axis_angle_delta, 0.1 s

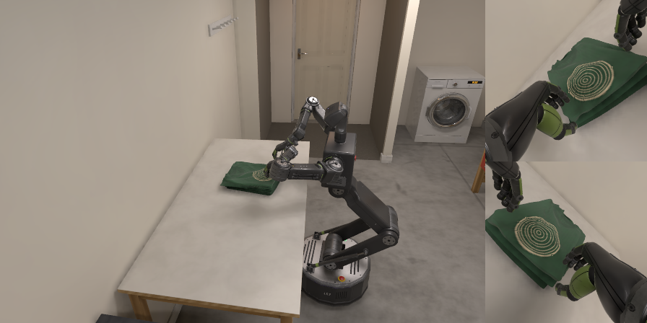R 393 -108 124, 5 0 -100, 98 20 5, 43, tips 15 18 124, 21 76 125, 4 76 125, -13 76 121, -28 78 110. L 392 94 121, 6 -1 -100, -99 12 -6, 44, tips 15 -18 124, 21 -76 125, 4 -76 125, -13 -76 122, -27 -79 110. Base. Camera -41 1774 1201, 31 -82 -49, -95 -32 -6

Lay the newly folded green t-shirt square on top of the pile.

right position: 0.1 -0.8 2.2; rotation: 0.00 0.05 -1.00 1.0; gripper: 5.2; thumb: 0.0 -0.5 0.0; index: 0.0 0.5 0.0; middle: 0.0 0.5 0.0; ring: 0.0 0.5 0.0; little: 0.0 0.5 0.0
left position: 0.1 1.0 2.1; rotation: 0.01 0.35 0.94 1.6; gripper: 5.2; thumb: 0.0 0.5 0.0; index: 0.0 -0.5 0.0; middle: 0.0 -0.5 0.0; ring: 0.0 -0.5 0.0; little: 0.0 -0.5 -0.1
base: 0.0 0.0 0.0
